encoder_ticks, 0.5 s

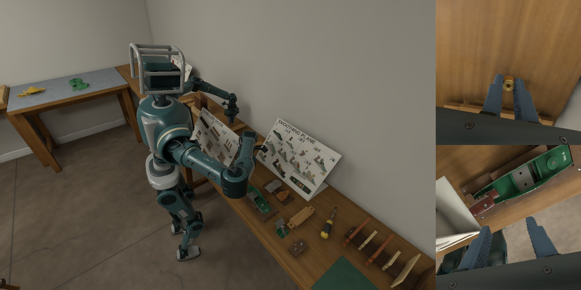R joints 113 68 -115 128 -85 82 -123, 351 -267 1042, -1 0 -100, 0 -100 0, 50. L joints 85 44 -115 61 -79 64 119, 552 375 881, 0 0 -100, 97 23 0, 16. Torso joints 470. Base. Camera -28 -907 1826, 26 72 -65, 94 -34 0
3337,2819,738,3501,1085,2982,652,50,3017,2544,745,2741,1152,2777,3400,16,470,0,0,2048

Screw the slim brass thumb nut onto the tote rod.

3337,2819,738,3501,1086,2983,652,50,3170,2584,739,2882,1153,2893,3486,9,470,0,0,2048
